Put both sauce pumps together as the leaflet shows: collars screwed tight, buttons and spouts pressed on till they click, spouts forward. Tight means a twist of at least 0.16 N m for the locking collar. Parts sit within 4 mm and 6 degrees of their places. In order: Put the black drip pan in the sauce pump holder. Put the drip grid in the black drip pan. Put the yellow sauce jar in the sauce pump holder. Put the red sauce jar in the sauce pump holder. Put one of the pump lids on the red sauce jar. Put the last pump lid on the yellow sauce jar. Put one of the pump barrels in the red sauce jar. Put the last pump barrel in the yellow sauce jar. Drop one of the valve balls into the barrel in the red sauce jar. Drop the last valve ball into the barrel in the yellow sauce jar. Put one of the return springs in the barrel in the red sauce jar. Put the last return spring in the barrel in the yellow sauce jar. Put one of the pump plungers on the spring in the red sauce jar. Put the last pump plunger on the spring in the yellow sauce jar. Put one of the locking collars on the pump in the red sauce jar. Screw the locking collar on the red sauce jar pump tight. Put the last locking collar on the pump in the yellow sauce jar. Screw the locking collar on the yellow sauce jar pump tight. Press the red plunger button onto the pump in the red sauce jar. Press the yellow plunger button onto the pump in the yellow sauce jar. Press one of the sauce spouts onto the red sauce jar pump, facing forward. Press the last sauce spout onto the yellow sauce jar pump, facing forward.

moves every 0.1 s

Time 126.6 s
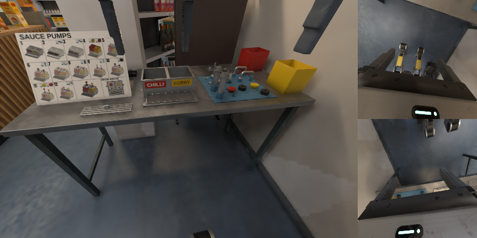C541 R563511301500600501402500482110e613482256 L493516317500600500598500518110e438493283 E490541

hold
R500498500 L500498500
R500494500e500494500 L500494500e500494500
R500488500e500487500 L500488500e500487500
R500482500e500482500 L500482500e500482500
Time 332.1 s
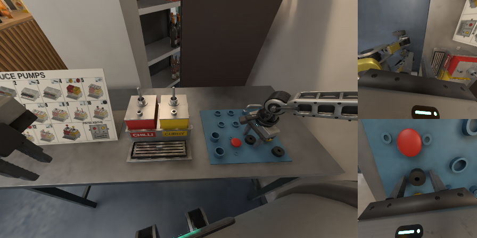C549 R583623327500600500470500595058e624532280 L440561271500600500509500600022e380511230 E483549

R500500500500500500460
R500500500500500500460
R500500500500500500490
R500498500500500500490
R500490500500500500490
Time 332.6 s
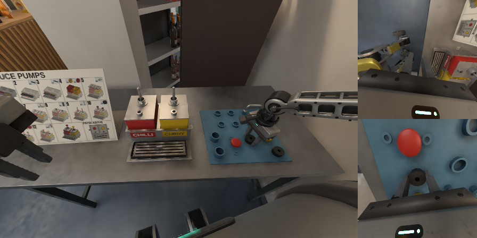C549 R583622327500600500470500595040e624532280 L440561271500600500509500600022e380511230 E483549

R497480500500499500500
R488471499500495500500
R477465499500490500500
R462467498500484499500
R449472497500479500500e486496530
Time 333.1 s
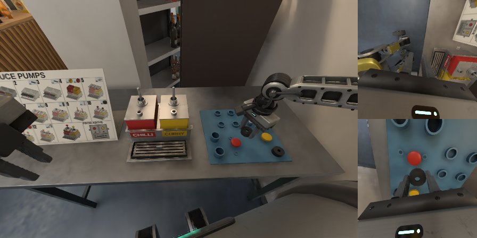C549 R572607326500600500456500590040e624531281 L440561271500600500509500600022e380511230 E483549

R443474497500476500500e479495537
R443474497500476500500e474494540
R443475498499476500500e467492541
R442474502499475501500
R442474505500475501500
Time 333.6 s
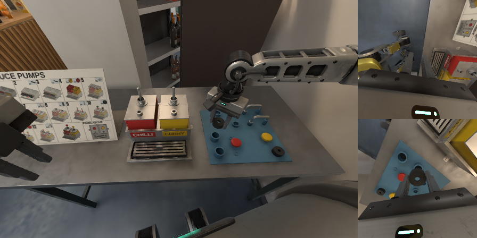C549 R537591325500600500417500556040e608526302 L440560271500600500509500600022e380511230 E483549

R443474506500475500500
R443473509500475500500
R443473513500475501500e449484525
R445473516500475501500
R446473519500475500500
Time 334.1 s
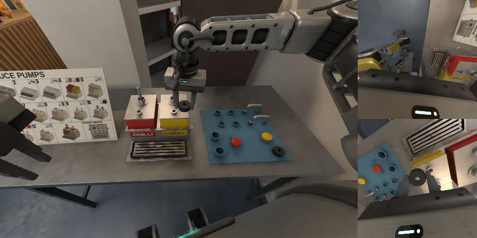C549 R506576332500600499401500511040e580518318 L440560271500600500509500600022e380511230 E483549

R446474521500476500500
R447474524501476501500
R448474526501475501500
R450475527501476501500
R456478525501479500500
